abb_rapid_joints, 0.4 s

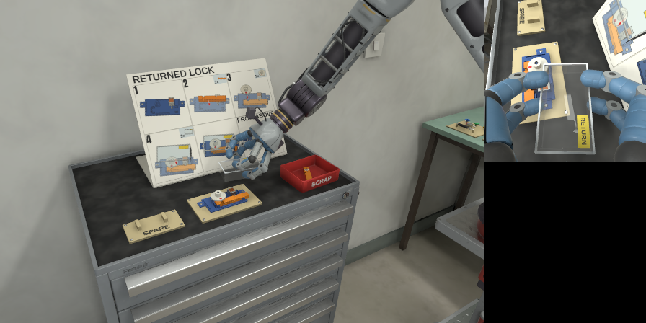R joints 60 36 113 -84 -37 133, 686 -469 67, 76 -11 -64, -15 -99 -1, 33, tips 18 -25 131, 18 25 130, -18 34 131, -18 -34 132. Torso joints 490. Base. Camera 1059 246 525, -42 -77 -48, -88 48 1
MoveAbsJ [59.9,35.9,112.6,-83.6,-37.2,133.1], vmax, fine, tool0;
g_MoveTo 33.2;
Set_thumb [18.4,-24.6,130.6];
Set_index [18.4,24.5,130.5];
Set_middle [-18.4,33.6,131.2];
Set_ring [-18.4,-34.2,131.7];
Set_torso [489.6];
Set_base [0.0,0.0,0.0];

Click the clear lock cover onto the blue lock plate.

MoveAbsJ [53.5,37.8,108.8,-87.3,-38.2,136.5], vmax, fine, tool0;
g_MoveTo 33.1;
Set_thumb [18.4,-24.4,130.2];
Set_index [18.4,24.8,130.6];
Set_middle [-18.4,6.0,120.7];
Set_ring [-18.4,-5.6,120.1];
